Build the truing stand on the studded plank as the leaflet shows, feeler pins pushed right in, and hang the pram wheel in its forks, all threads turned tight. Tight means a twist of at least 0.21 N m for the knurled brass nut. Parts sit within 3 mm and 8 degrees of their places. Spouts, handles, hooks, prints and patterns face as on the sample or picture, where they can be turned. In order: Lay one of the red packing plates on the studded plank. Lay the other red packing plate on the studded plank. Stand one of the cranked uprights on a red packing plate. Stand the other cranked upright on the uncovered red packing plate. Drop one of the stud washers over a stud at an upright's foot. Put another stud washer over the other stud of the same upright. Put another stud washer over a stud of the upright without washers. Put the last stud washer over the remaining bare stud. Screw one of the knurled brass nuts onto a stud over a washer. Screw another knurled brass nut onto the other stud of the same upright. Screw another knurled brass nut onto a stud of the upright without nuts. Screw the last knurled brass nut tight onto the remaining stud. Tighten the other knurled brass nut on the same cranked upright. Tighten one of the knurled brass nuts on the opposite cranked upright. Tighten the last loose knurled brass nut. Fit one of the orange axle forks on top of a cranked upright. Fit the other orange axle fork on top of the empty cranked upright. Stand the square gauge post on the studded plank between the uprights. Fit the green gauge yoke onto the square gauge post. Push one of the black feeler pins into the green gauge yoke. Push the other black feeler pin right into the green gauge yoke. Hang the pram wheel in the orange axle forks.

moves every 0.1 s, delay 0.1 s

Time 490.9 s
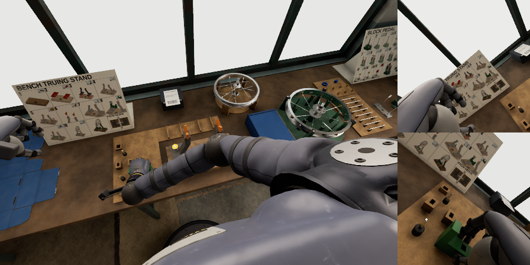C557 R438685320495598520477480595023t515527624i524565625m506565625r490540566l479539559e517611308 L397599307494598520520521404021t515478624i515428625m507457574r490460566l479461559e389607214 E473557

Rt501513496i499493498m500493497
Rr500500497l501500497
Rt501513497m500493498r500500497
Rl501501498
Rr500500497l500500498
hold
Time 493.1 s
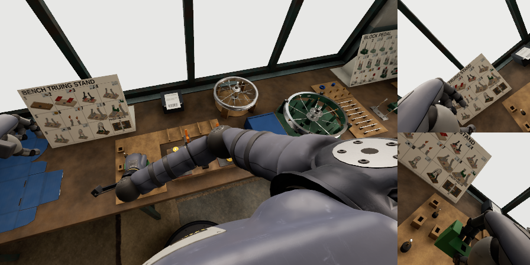C557 R438673320495598520477480595020t515529624i523564625m506563625r490543556l478542551e519608313 L397597307494598520520521404021t515478624i515428625m507457574r490460566l479461559e388606215 E473557

R500480500e500480499 L500480500e500480500
R500481500e499480499 L500482500e501480499
R500486500e498481497 L500487500e503483496
hold
hold
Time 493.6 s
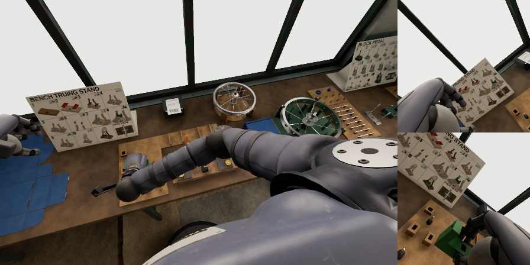C557 R438674320495598520477480595020t515529624i523564625m506563625r490543556l478542551e519608313 L397598307494598520520521404021t515478624i515428625m507457574r490460566l479461559e389606214 E473557

hold
hold
hold
R502486499 L501499499
R504471498
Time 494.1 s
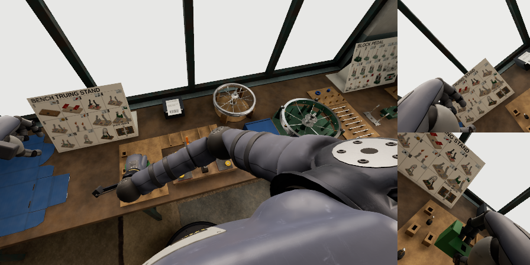C557 R438675320495598520477480595020t515529624i523564625m506563625r490543556l478542551e519608312 L397599307494598520520521404021t515478624i515428625m507457574r490460566l479461559e389607213 E473557

R509459496
R516455494e511488518
R526456492e516489519
R534462489e521492517
R541470486e526496513
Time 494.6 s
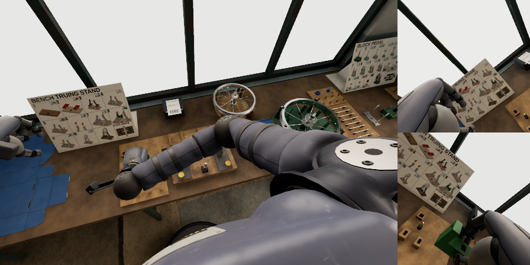C557 R444655318495598520477479595020t515529624i523564625m506563625r490543556l478542551e525604320 L397599307495598520520521404021t515478624i515428625m507457574r490460566l479461559e389607214 E473557

R546477485e528498510
R549484486e532499508
R551488489500500499500e535499507
R552493495e541496508
R553498502e547493508
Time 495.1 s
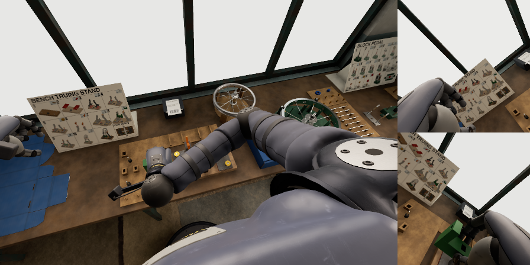C557 R468643311495598520477479595020t515529624i523564625m506563625r490543556l478542551e541602326 L397599307495598520520521404021t515478624i515428625m507457574r490460566l479461559e389607214 E473557

R551504511e553487507
R548509519e557482506
R544515525500499500500e556478503
R540520528e552477499
R534527526e543482495 L500500500
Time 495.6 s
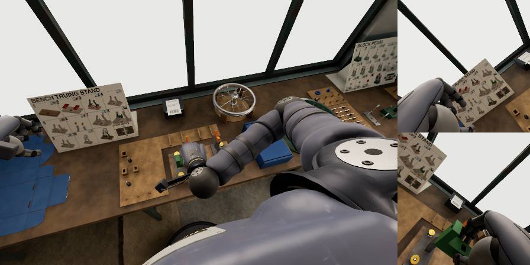C557 R494647318495598520476479595020t515528624i523564625m506563625r490543556l478542551e569595329 L397598307494598520520521404021t515478624i515428625m507457574r490460566l479461559e389607214 E473557

R528534523e531488493
R521542517500500499500e517499492
R514545511e505507492
R507542505e497512493
R502532502e494512495
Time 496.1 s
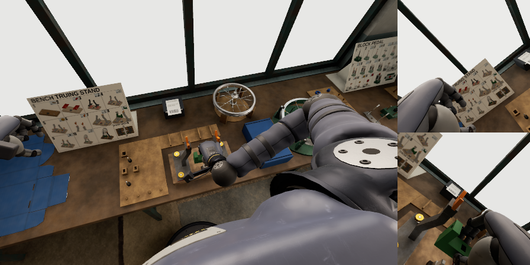C557 R508666328495598520475480595020t515528624i523564625m506563625r490543556l478542551e583591325 L397599307494598520520521404021t515478624i515428625m507457574r490460566l479461559e389607214 E473557

R500517500e495508497
R500505500e498502500
hold
hold
hold
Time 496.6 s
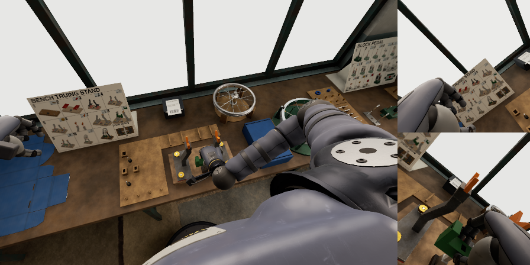C557 R508675329495598520475479595020t515528624i523564625m506563625r490543556l478542551e581594324 L397599307494598520520521404021t515478624i515428625m507457574r490460566l479461559e389607214 E473557

hold
hold
R500498500
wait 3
R499500499500499500500
R498502499499497499500
R497504500498496497500
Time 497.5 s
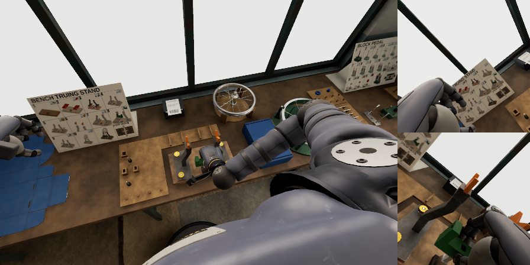C557 R508675329495598520474480595020t515528624i523564625m506563625r490543556l478542551e581594324 L397599307494598520520521404021t515478624i515428625m507457574r490460566l479461559e389607214 E473557

R498504500498497497500
R499504500t499513496i500495499
R500504500
R500504500
R500504500
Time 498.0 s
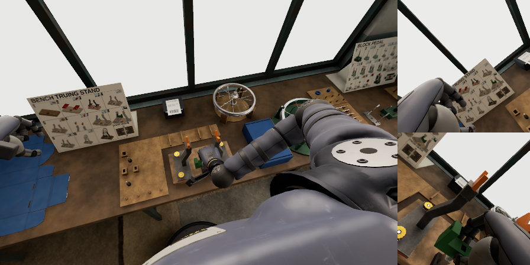C557 R507678329498598518471483594020t514528624i524563625m506563625r490543556l478542551e580594325 L397599307494598520520521404021t515478624i515428625m507457574r490460566l479461559e389607214 E473557

R500505500
R500499500
R501498500t502513497
hold
hold
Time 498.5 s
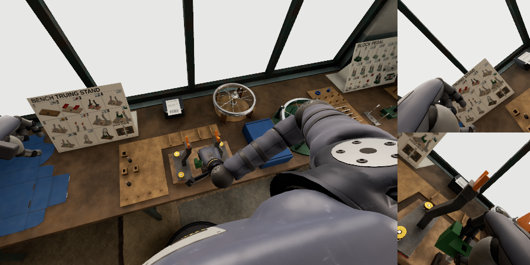C557 R507678329498598517471483594020t514529624i524564625m506563625r490543556l478542551e580595324 L397599307494598520520521404021t515478624i515428625m507457574r490460566l479461559e389607214 E473557

hold
hold
R500499500
R501497500500499500500
hold
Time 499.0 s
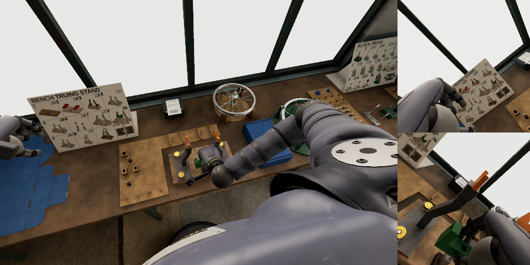C557 R507678329498598517471483594020t514529624i524564625m506563625r490543556l478542551e580595324 L397599307494598520520521404021t515478624i515428625m507457574r490460566l479461559e389607214 E473557

R500499501
hold
R499500500
R499500499
R499500499
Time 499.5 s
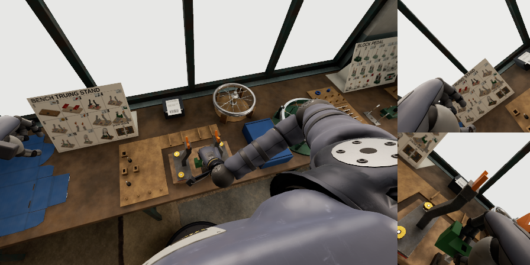C557 R507678329497598518470483594020t514529624i524564625m506563625r490543556l478542551e581594325 L397599307494598520520521404021t515478624i515428625m507457574r490460566l479461559e389607214 E473557

R500500498
Rt503513497i499495499m500492497
R502499499
hold
R502500500
